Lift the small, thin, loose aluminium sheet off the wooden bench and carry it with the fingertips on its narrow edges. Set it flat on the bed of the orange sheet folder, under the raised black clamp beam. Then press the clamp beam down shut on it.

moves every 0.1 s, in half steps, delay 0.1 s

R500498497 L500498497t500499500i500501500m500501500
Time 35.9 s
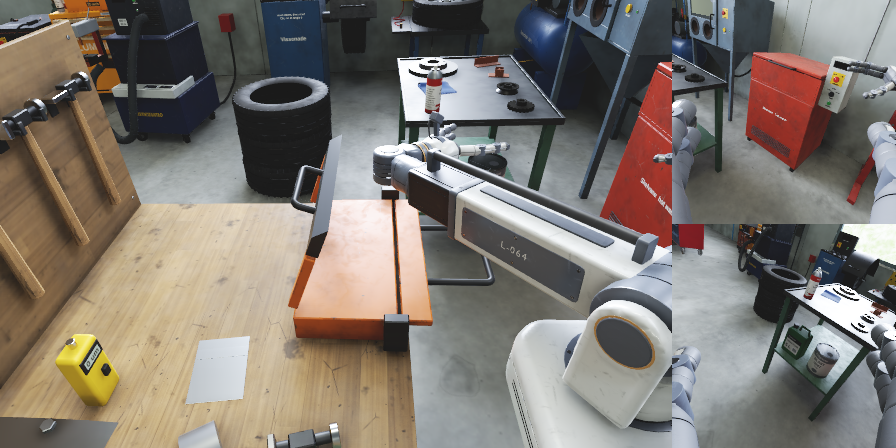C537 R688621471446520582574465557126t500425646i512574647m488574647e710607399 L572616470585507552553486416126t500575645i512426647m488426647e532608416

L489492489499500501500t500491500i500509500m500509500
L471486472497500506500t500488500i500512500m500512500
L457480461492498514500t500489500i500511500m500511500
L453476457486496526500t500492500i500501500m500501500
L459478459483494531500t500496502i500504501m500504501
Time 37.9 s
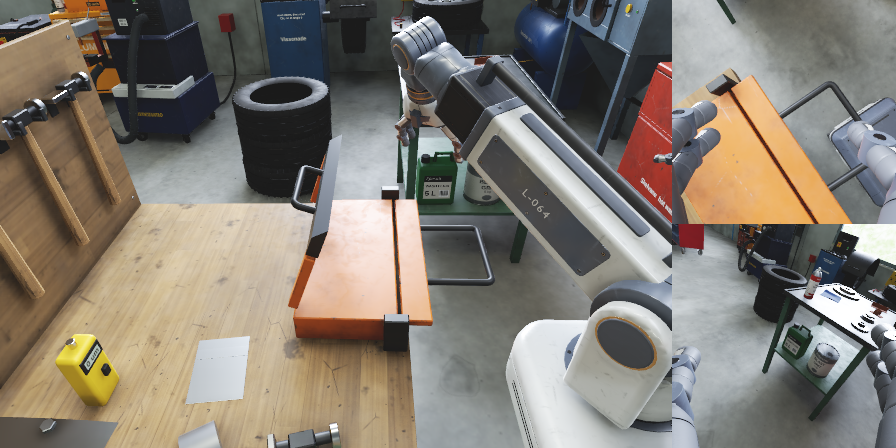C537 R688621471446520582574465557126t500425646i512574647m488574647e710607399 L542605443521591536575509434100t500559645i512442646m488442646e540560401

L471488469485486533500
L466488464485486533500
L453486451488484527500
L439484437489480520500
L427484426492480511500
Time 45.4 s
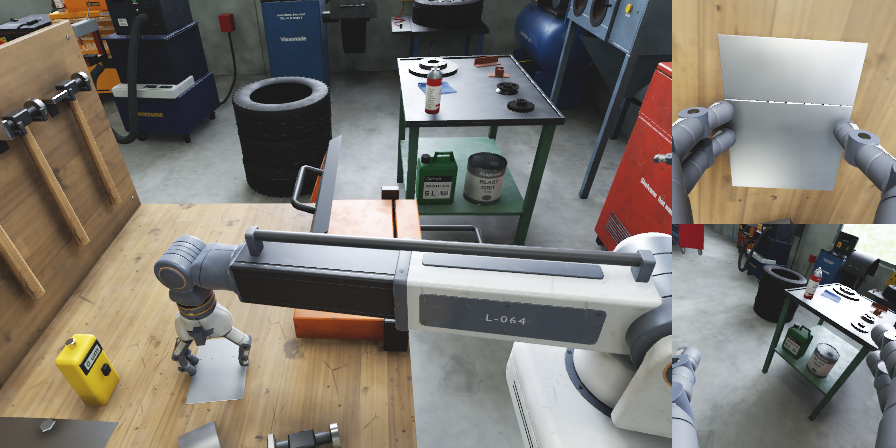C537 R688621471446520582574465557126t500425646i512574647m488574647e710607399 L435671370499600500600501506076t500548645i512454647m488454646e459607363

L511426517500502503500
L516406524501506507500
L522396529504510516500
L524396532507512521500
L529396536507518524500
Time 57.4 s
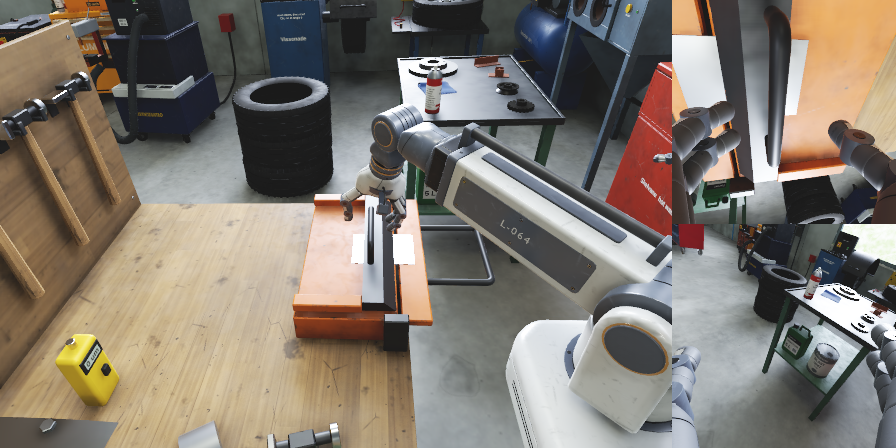C537 R688621471446520582574465557126t500425646i512574647m488574647e710607399 L510635429483595527402481506070t500544646i512455647m488458646e535582393

L517420483
L517436486
L513456490
L506478494
hold
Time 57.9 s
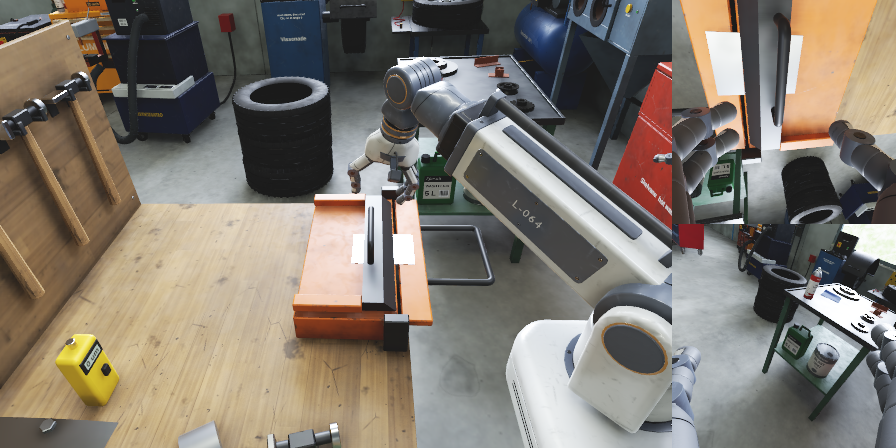C537 R688621471446520582574465557126t500425646i512574647m488574647e710607399 L514617425483595527402481506070t500544646i512456646m488457647e538567390

L501498499
hold
hold
hold
L499498499
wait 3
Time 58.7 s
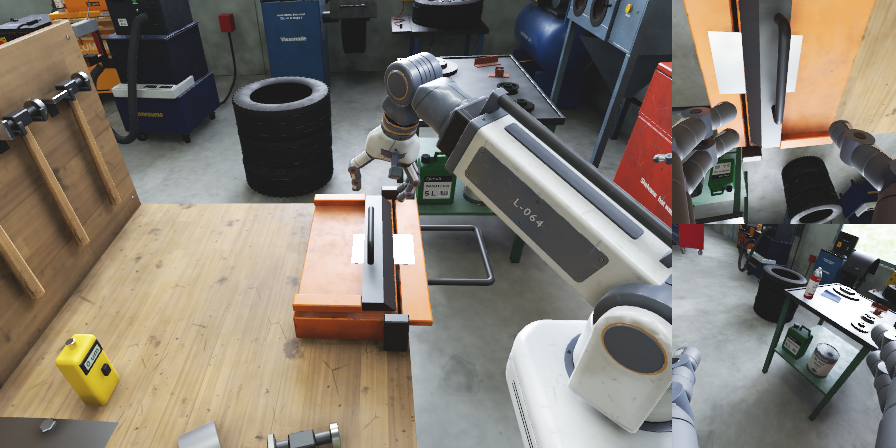C537 R688621471446520582574465557126t500425646i512574647m488574647e710607399 L514616425483595527402481506070t500544646i512456646m488457647e538567390

hold
hold
hold
hold
hold
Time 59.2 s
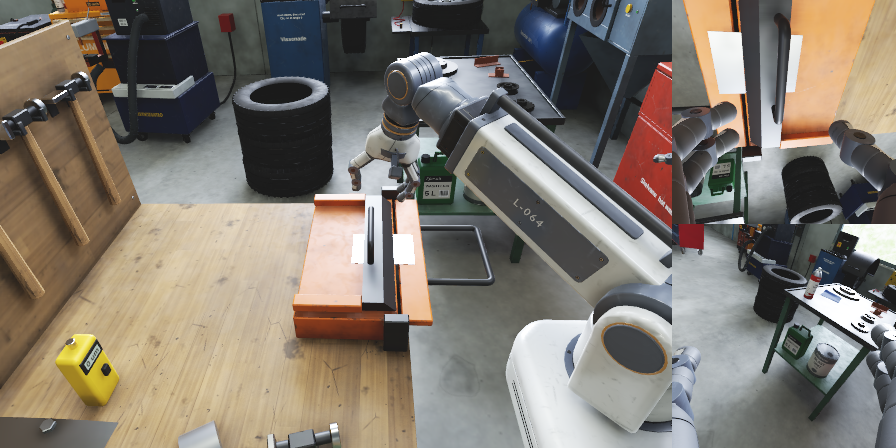C537 R688621471446520582574465557126t500425646i512574647m488574647e710607399 L514616425483595527402481506070t500544646i512456646m488457647e538567390

done
